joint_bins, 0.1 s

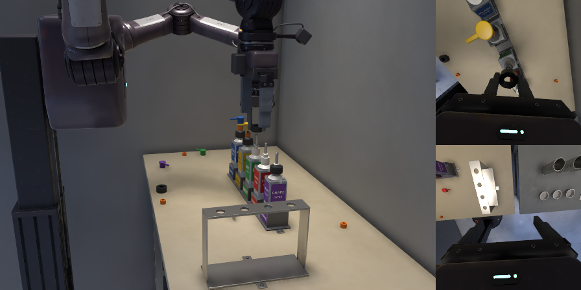R joints 5 136 3 114 -74 44 120, 376 -401 450, 0 0 -100, 0 -100 0, 110. L joints 108 27 -119 78 -73 20 21, 570 179 263, 0 0 -100, 87 -49 0, 37. Torso joints 818. Base. Camera 131 -1174 634, 21 93 -29, 98 -22 1

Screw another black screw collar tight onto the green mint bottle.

128 128 128 128 128 128 128 255 126 128 128 128 129 127 128 64 128 128 128 128
